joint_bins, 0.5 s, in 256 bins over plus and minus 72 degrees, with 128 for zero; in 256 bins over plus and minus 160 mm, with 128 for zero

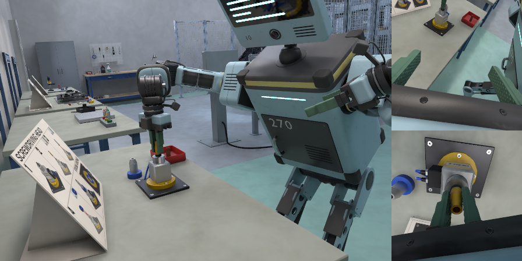R joints -39 132 72 104 -77 85 -136, 512 -250 135, 0 0 -100, -17 98 0, 18. L joints 53 56 21 137 -54 82 -11, 328 224 296, 15 -89 -42, -97 -21 9, 110. Torso joints 355. Base. Camera 1000 614 432, -59 -77 -24, -78 62 -7

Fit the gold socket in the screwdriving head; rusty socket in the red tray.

128 128 128 127 129 128 128 92 128 128 128 128 128 128 128 255 128 128 128 128
